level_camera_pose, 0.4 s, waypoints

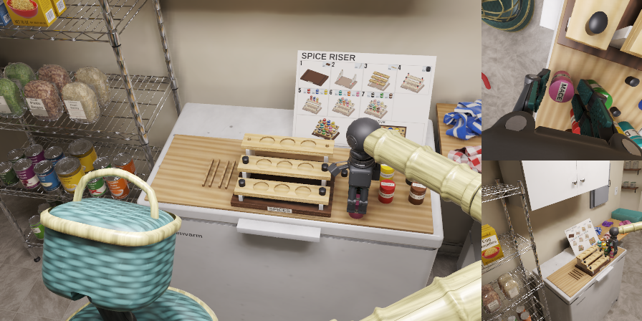R 238 1007 889, 1 100 0, 22 0 98, 52. Camera 1077, -6 68 73, 100 8 0
R559752472501600500522500598052

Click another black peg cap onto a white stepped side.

R561741476501600500525500597052
